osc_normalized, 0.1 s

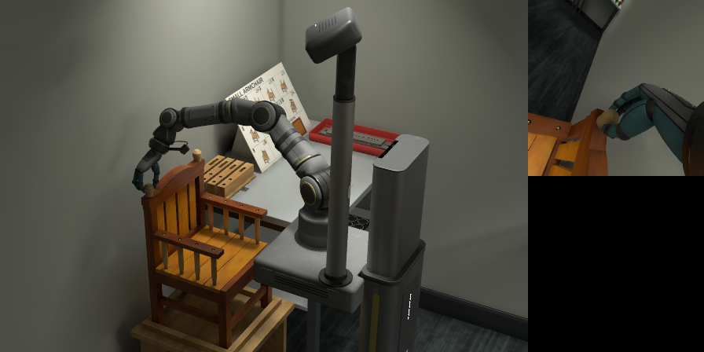R 609 64 524, 0 -1 -100, 41 91 -1, 23, tips 12 20 104, 18 56 106, 4 56 105. Base. Camera -811 1866 1782, 43 -77 -47, -87 -49 0

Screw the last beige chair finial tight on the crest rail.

[0.003, -0.004, 0.000, 0.002, 0.003, -0.309, 0.78, 0.000, 0.000, 0.000, 0.000, 0.000, 0.000, 0.000, 0.000, 0.000, 0.000, 0.000, 0.000]
